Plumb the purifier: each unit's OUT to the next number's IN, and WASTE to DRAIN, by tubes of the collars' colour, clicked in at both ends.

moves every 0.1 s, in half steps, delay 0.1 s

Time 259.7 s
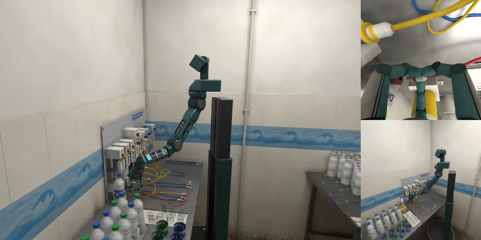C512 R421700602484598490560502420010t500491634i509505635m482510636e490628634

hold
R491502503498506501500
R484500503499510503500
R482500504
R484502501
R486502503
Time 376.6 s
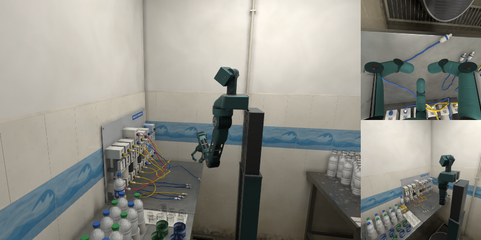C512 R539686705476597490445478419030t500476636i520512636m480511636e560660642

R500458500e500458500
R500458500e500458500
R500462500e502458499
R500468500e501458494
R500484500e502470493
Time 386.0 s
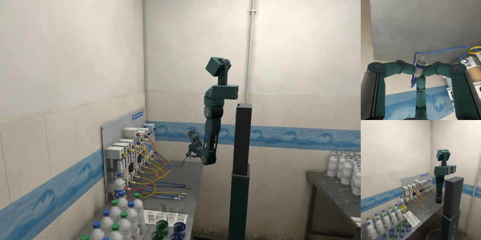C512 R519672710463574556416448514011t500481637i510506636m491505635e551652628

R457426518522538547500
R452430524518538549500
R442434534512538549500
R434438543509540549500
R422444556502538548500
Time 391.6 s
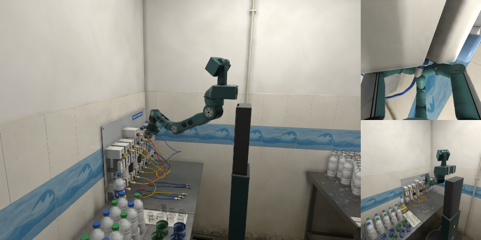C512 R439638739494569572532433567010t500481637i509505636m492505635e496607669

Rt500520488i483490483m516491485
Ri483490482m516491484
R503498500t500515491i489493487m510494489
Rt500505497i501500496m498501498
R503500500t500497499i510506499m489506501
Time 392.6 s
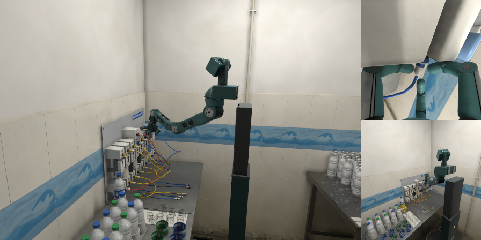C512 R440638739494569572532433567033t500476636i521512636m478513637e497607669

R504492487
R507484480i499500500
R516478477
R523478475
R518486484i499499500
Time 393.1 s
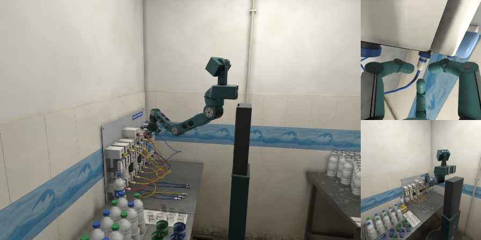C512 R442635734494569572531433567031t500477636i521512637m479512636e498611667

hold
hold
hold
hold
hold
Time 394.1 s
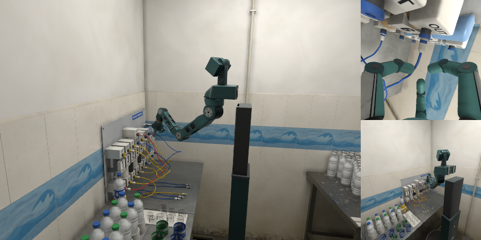C512 R453634732482569570540440569031t500477636i520512636m479512636e509624665

hold
R497502497
hold
hold
hold
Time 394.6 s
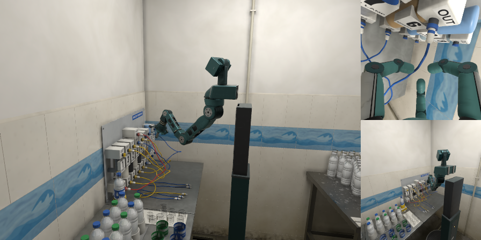C512 R455635729479569569542442570031t500477636i520512636m479512636e511626665

R503498500
hold
R499500501
R499500501
hold
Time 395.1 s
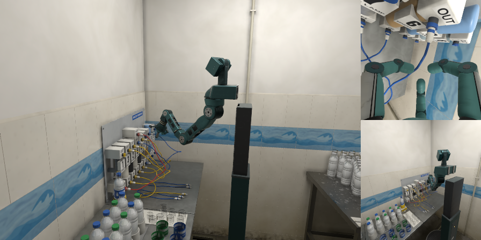C512 R455635730479569569542442570031t500477636i520512636m479512636e511626665

hold
B497500502
B487500507
B472500514
B457499523
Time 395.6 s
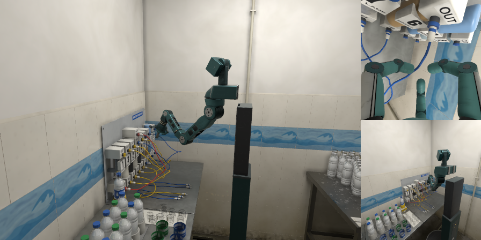C512 R457636727479569569541442571031t500477636i520512636m479512636e515626663

R511492494 B446498530
B439498533
B436498531
B437498530
B443498528
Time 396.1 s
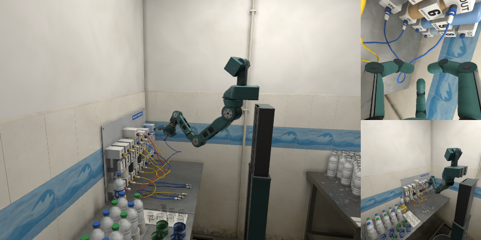C512 R477635706471569567533442574031t500477636i520512636m479512636e540626649

B454499523
B466499516
R490506503 B481499509
hold
hold
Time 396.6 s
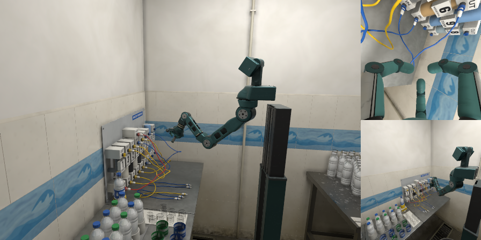C512 R487635697467569565529442576031t500477636i520512636m479512636e553626643

hold
hold
hold
hold
hold
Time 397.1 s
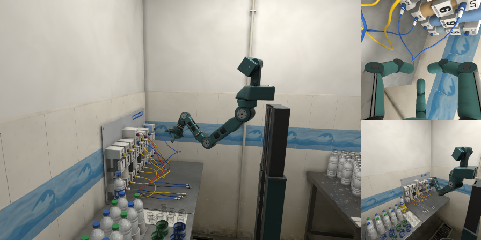C512 R487635697468569565529442576031t500477636i520512636m479512636e553626643

hold
hold
R509518485497500500500 B500500500
R520538467496500498500
R529562447494500492500
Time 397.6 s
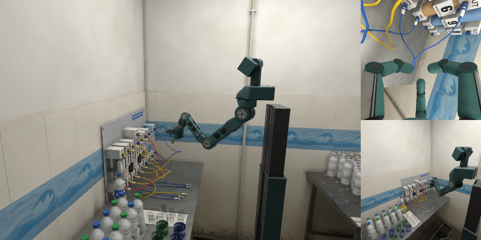C512 R488639694468570564529443577031t500477636i520512636m479512636e555629641

R531576435491500489500
R530584431490502485500
R530586431492502483500
R533586431491500482500
R535586432488498481500
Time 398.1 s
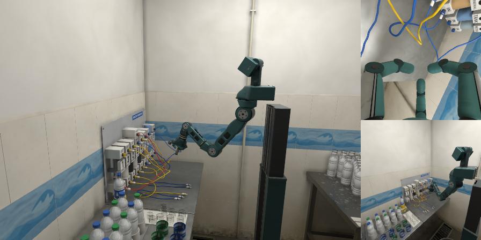C512 R496660677478578558522446581031t500477636i520512636m479512636e563639629

R537584433488498481500
R538584432487498480500
R537582430487498477500
R535582427486498475500
R533582429486500475500
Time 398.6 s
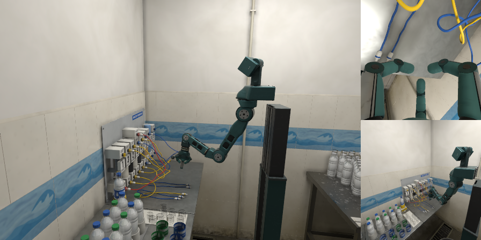C512 R506682659493587549511452587031t500477636i520512636m479512636e570644621

R534582430486500473500
R537586440487500470500
R540590454487498470500
R535576473487498477500
R527554489489498483500
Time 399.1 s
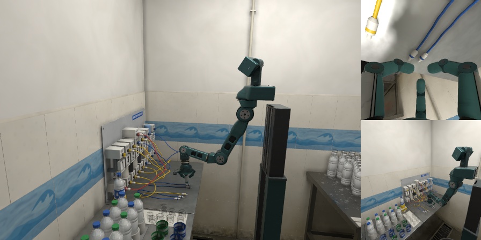C512 R516704645514591539500461592031t500477636i520512636m479512636e570645618

R513528500
R504510502498500497500
R500500500
hold
hold
hold
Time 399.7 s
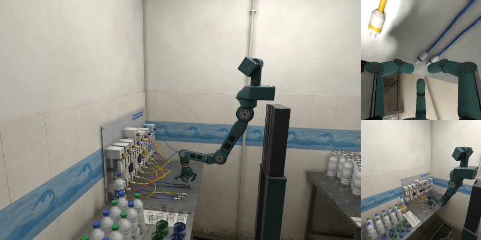C512 R518707644518591536498463593031t500477636i520512636m479512636e569645618

R498500501
R497500500
hold
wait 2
R496514511484502500500
R493530521470504501500
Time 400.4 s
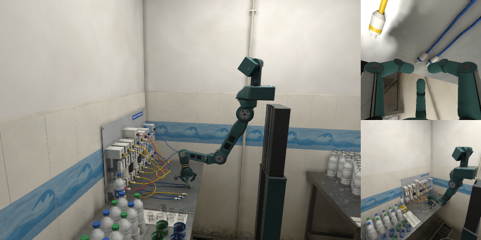C512 R517707644518592536498464593031t500477636i520512636m479512636e568644620

R491538527461508502500
R493538526461508502500
R496534518466506501500
R502530509473504501500
R504522502483504501500
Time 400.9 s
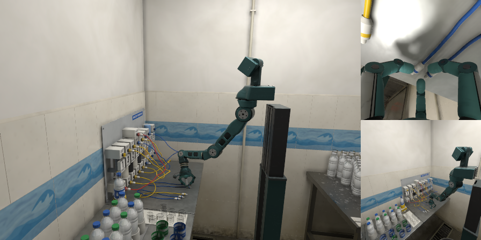C512 R516717649518598504504495600031t500477636i520512636m479512636e559635634

R504514499488502501500
hold
R500502500
hold
hold
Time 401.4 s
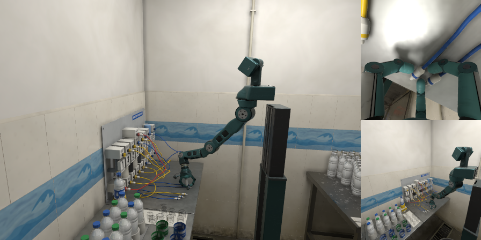C512 R516719649517599497505502600030t500477636i520512636m479512636e557632637

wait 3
R502502499
hold
hold
Rt500502500i498499500m502499500
Rt500504500i496498500m504498500
Rt500504500m504498500
R500502500t500504500i496498501m504498500
Rt500504500i496498501m504498500
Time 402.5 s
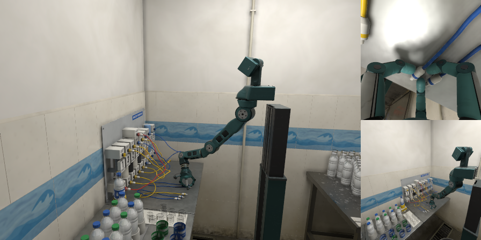C512 R516720649517599497505502600022t500481636i516509636m483510636e557632636

Rt500499500i496498501m504498500
Rt500502498i497498498m504498498
Rt500510494i488493491m513493491
Rt500517489i481489483m519489483
Rt500518488i479488482m521488481
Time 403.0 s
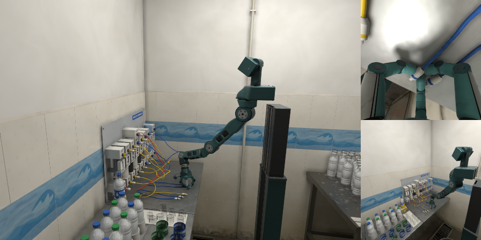C512 R516720649517599497505502600015t500482636i512507635m487507635e557632636

Rt500517489i483490485m518490484
Rt500514492i487493490m513492489
R500500500
R500502500
hold
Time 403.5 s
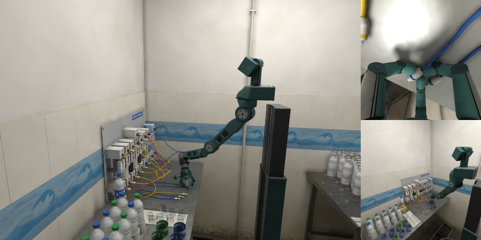C512 R516720649517598497505502600012t500481636i510506634m489506635e556632637

R500502500
hold
Rt500516491i486492489m514492487
Rt500518489i484491487m516491485
Rt500519488i482490485m518490483
Rt500520487i481489483m519489481
hold
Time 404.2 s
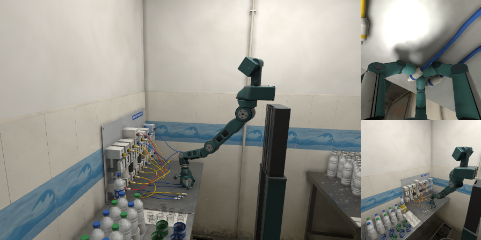C512 R516720649517599498505502600012t500481636i510506634m489506636e556632637

hold
R487480510502498506500
R475456520507494515500
R471436525512490526500t500519488i483490485m517490483
R477428526516486533500i482490484m518490482
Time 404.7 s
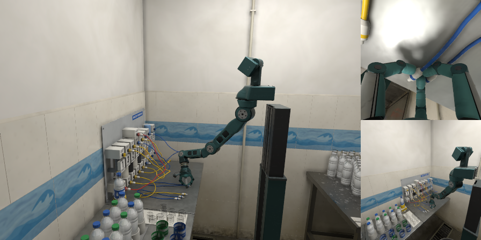C512 R513714652510600501503499600012t500481636i510506634m490506636e562637634

R481422525520482538500t500520487i481489483m519489481
R483418521522480541500
R488416517526476546500
R493416513525474549500
R497414510527474547500
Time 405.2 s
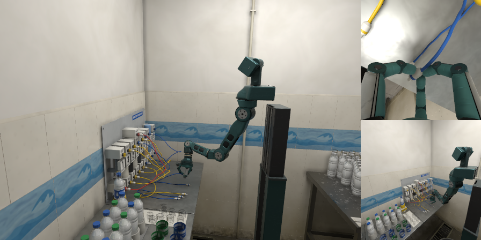C512 R507694658472594519489478597012t500481636i510506635m490506636e577646626

R502410506528474549500
R510406503530472548500
R514400499528472546500
R518394496529474546500
R519388495530474545500
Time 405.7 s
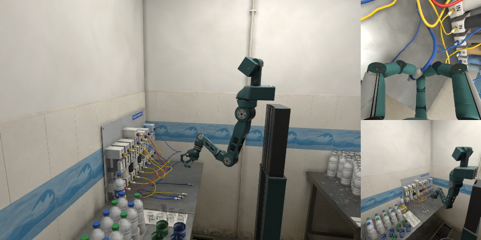C512 R508669659432568527483449584012t500481636i510506635m490506636e590651618

R519384492534474544500
R518382491536472543500
R517382492535472541500
R512380496536474540500
R508380501538474539500
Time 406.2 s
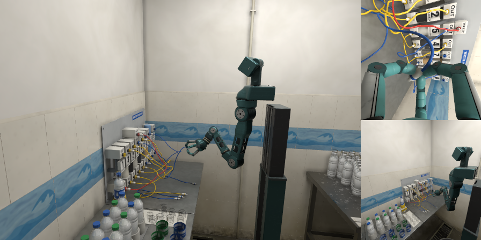C512 R513637656407529522490421560012t500481636i510506635m490506636e595651617

R504380505541474536500
R501380512543476535500
R500380516546478533500
R498380520549482533500
R494378522550486532500
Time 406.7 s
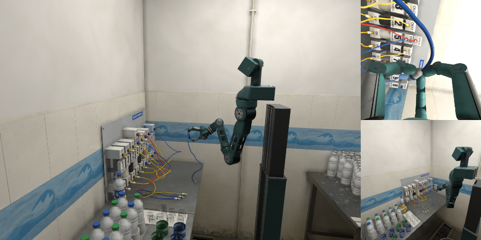C512 R513605658400494505507403524012t500481636i510506635m490506636e589647632

R492376522551490529500
R490374520551494526500
R489374519551500526500
R488376517551504526500
R489374511549506527500
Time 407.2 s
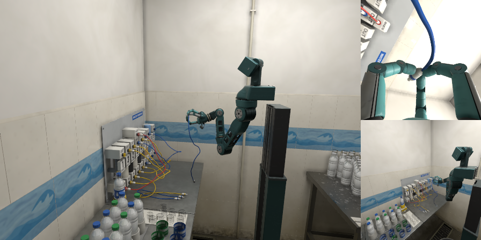C512 R511573663404472491529406480012t500481636i510506635m490506636e578635652

R492372506548508526500
R496372501547510524500
R499372498547510524500
R503372495547510524500
R507372492547512524500
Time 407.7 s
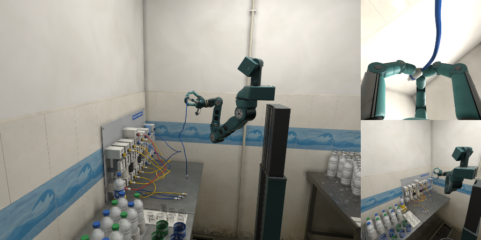C512 R510539664411458482544432441012t500481636i510506635m490506636e567615667

R509372488547512524500
R510372487547514524500
R510384487542514521500
R507408489532510515500
R505440494521506511500
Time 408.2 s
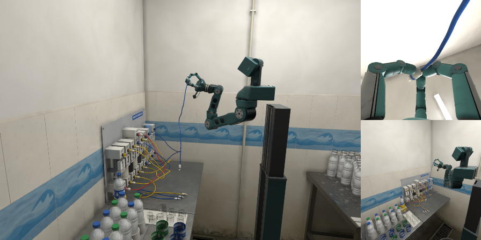C512 R512508661417452473545470416012t500481636i510506635m490506636e559593676

R503472498
hold
hold
hold
hold
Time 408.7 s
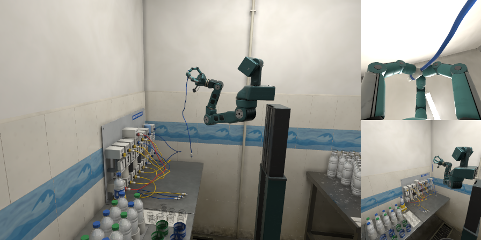C512 R513502660418451471545477414012t500481636i510506635m490506636e559591676

R499500498
hold
hold
hold
hold
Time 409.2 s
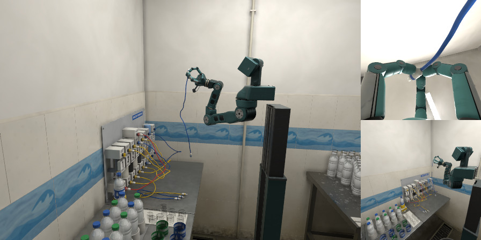C512 R513503660418450471545477414012t500481636i510506635m490506636e558591676

hold
hold
hold
hold
hold
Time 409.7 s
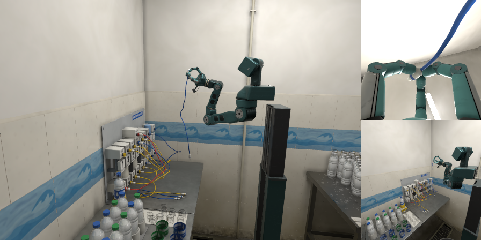C512 R513503660418450471545477414012t500481636i510506635m490506636e559591676

hold
hold
hold
hold
hold
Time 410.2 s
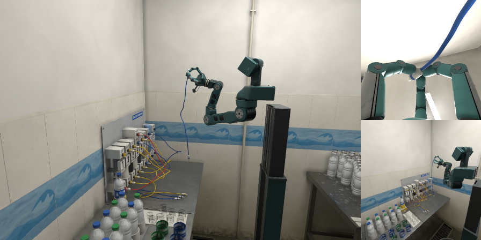C512 R513503660418450471545477414012t500481636i510506635m490506636e559591676

hold
hold
hold
hold
hold
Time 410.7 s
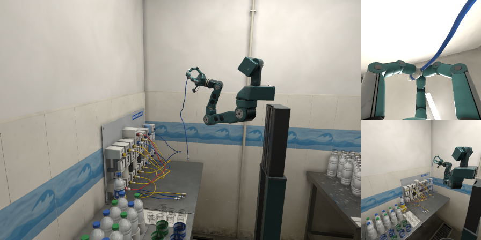C512 R513503660418450471545477414012t500481636i510506635m490506636e559591676

hold
hold
hold
hold
hold
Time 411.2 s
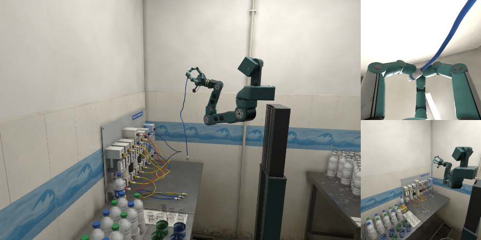C512 R513503660418450471545477414012t500481636i510506635m490506636e559591676

hold
hold
hold
hold
hold
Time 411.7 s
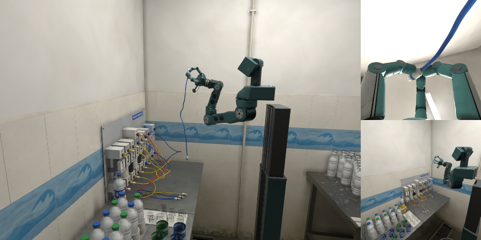C512 R513503660418450471545477414012t500481636i510506635m490506636e559591676

hold
hold
hold
hold
hold
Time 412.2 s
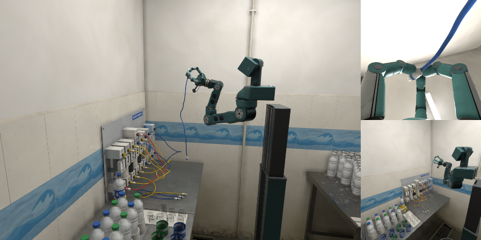C512 R513503660418450471545477414012t500481636i510506635m490506636e559591676

hold
hold
hold
hold
hold
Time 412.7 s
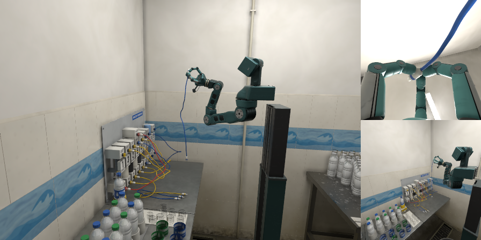C512 R513503660418450471545477414012t500481636i510506635m490506636e559591676

hold
hold
hold
hold
hold
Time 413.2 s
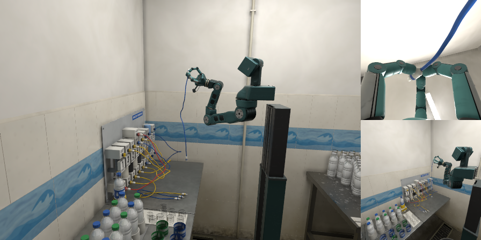C512 R513503660418450471545477414012t500481636i510506635m490506636e559591676

hold
hold
hold
hold
hold
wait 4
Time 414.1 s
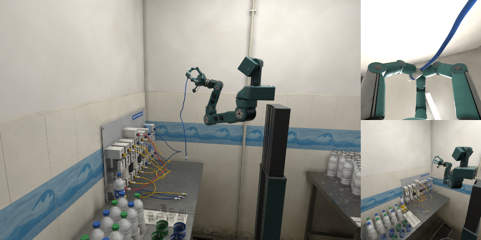C512 R513503660418450471545477414012t500481636i510506635m490506636e558591676

hold
hold
hold
hold
hold
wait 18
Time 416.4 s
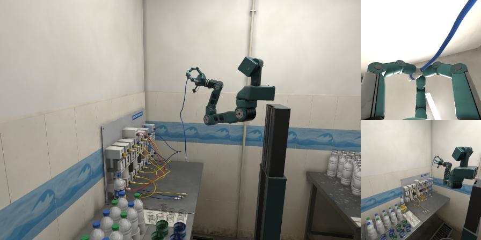C512 R513503660418450471545477414012t500481636i510506635m490506636e559591676

hold
R506500508500504500500
R511500517500506500500
R518500526500508500500
R523498533500510500500
R521498530500510500500
R515500519500508500500
